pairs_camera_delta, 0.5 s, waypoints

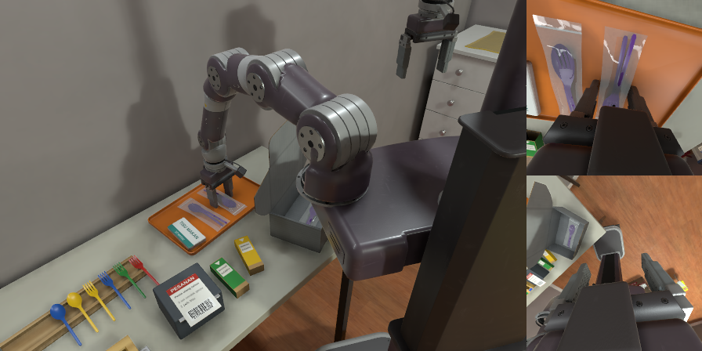R 375 -252 900, 5 79 61, 98 -17 14, 94. L -131 70 1196, 5 79 61, 66 -48 58, 54. Base. Camera 796, -5 -79 -61

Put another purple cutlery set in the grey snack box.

R: position x=+1 y=+0 z=+0 | L: position x=-1 y=-11 z=-9 rotation rx=+0.0 ry=+0.5 rz=+0.2 grip=-3 | base forward=+0 left=+0 turn_left=+0.0
